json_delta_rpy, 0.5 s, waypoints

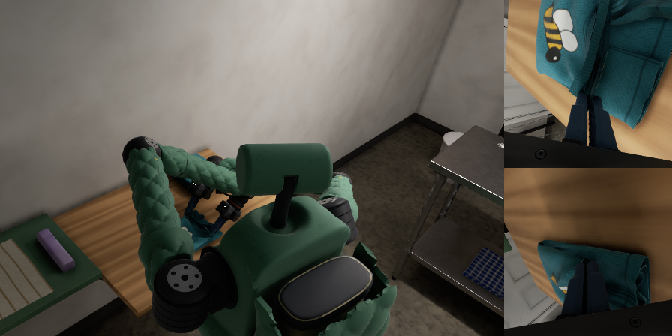R 694 -175 865, -19 67 -72, 12 -71 -69, 2. L 548 -201 864, -5 70 -72, 13 -71 -70, 5. Camera -486 617 2153, 59 -55 -59, -60 -79 13

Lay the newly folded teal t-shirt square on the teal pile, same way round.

{"right": {"position": {"x": 2.2, "y": -10.4, "z": -3.3}, "rotation": {"roll": 0.5, "pitch": -0.1, "yaw": 0.0}, "grip": 0.15}, "left": {"position": {"x": 0.8, "y": -8.4, "z": -3.0}, "rotation": {"roll": -4.4, "pitch": -0.9, "yaw": 0.0}, "grip": 0.14}}
